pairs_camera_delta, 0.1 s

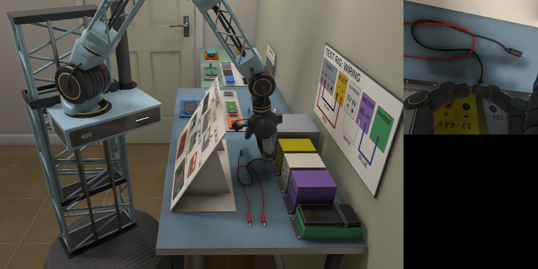R 217 72 1180, 14 84 53, -12 -51 85, 3, tips 0 -15 158, 30 122 159, 0 12 160, -30 119 162. Base. Camera 683, 1 -87 -49

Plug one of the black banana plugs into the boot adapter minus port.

position x=+0 y=+0 z=+0 grip=-2 thumb thumb_x=+0 thumb_y=+4 thumb_z=+0 index index_x=+0 index_y=+3 index_z=-3 middle middle_x=+0 middle_y=-4 middle_z=+0 ring ring_x=+0 ring_y=+6 ring_z=-6
